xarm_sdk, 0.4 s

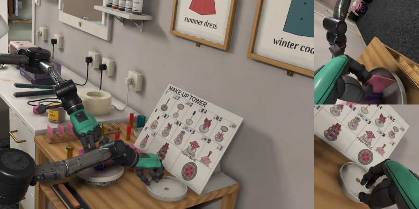R 646 -255 796, 34 7 -94, 91 20 35, 13, tips 15 33 125, 23 61 125, 7 61 126, -10 40 66, -22 39 59. L 468 -111 847, 30 -1 -95, -19 98 -7, 0, tips 15 -39 124, 24 -53 125, 7 -54 125, -10 -43 56, -22 -42 51. Base. Camera 171 -1254 1432, 40 86 -32, 92 -38 11
right.set_servo_cartesian([646.3, -254.6, 796.4, 159.5, 0.1, 102.3])
right.set_gripper_position(115)
right.move_thumb(15.3, 32.9, 124.5)
right.move_index(23.5, 60.7, 125.4)
right.move_middle(6.6, 60.9, 125.6)
right.move_ring(-10.0, 40.2, 65.9)
right.move_little(-21.7, 38.9, 59.4)
left.set_servo_cartesian([467.6, -111.1, 847.5, -175.6, 17.2, -167.9])
left.set_gripper_position(0)
left.move_thumb(14.7, -39.5, 123.6)
left.move_index(24.1, -53.1, 125.1)
left.move_middle(6.7, -53.9, 124.7)
left.move_ring(-10.2, -42.7, 56.1)
left.move_little(-22.1, -42.0, 50.6)
base.move(0.0, 0.0, 0.0)

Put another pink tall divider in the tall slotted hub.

right.set_servo_cartesian([646.2, -254.4, 796.0, 159.5, 0.1, 102.3])
right.set_gripper_position(116)
right.move_thumb(15.4, 32.7, 124.6)
right.move_index(23.6, 61.2, 125.9)
right.move_middle(6.6, 61.1, 125.7)
right.move_ring(-10.0, 40.1, 66.4)
right.move_little(-21.4, 39.6, 59.2)
left.set_servo_cartesian([467.9, -111.3, 834.9, -175.4, 17.2, -167.8])
left.set_gripper_position(4)
left.move_thumb(16.7, -53.4, 118.6)
left.move_index(21.4, -45.0, 121.5)
left.move_middle(5.8, -46.1, 120.8)
left.move_ring(-10.3, -42.9, 56.1)
left.move_little(-21.5, -41.6, 51.0)
